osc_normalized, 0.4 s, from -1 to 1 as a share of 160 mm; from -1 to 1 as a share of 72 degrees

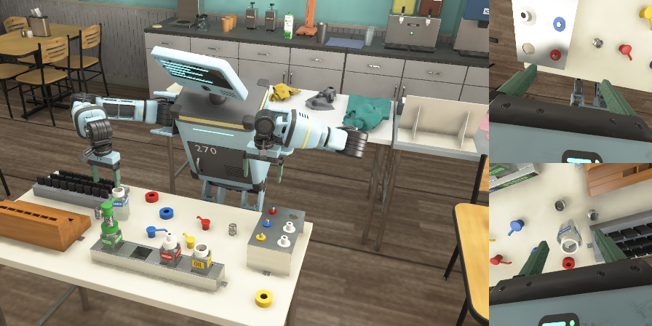R 455 -303 189, 1 0 -100, -4 -100 0, 80. L 323 249 252, 0 0 -100, -1 -100 0, 110. Base. Camera 1616 575 1049, -83 -25 -49, -30 95 3

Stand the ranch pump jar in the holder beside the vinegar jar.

[-0.229, 0.067, -0.198, 0.004, 0.000, 0.063, -0.45, 0.000, 0.000, 0.000, 0.000, 0.000, 0.000, -1.00, 0.000, 0.000, 0.000]
